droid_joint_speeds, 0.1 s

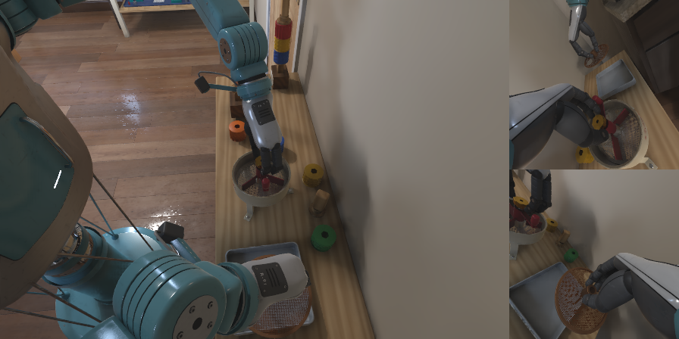R joints 91 36 -87 100 -122 61 -135, 575 -103 153, -1 0 -100, 90 43 -1, 13, tips 15 32 124, 24 61 126, 6 61 124. L joints 109 46 -114 101 97 -35 -7, 536 152 137, 0 0 -100, -55 84 0, 33, tips 15 -23 124, 24 -71 125, 6 -71 125. Torso joints 256. Base. Camera 562 -191 586, -7 58 -81, 99 11 -1

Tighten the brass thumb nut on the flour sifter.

[0.00, -0.01, 0.00, -0.02, 0.00, 0.00, 0.00, 1.00, 0.000, 0.000, 0.000, 0.000, 0.000, 0.000, 0.000, 0.000, 0.000, -0.22, 0.06, 0.33, 0.41, -1.70, -0.61, 2.49, 0.65, 0.000, 0.000, 0.000, 0.000, 0.000, 0.000, 0.000, 0.000, 0.000, -0.001, 0.000, 0.000, 0.00]
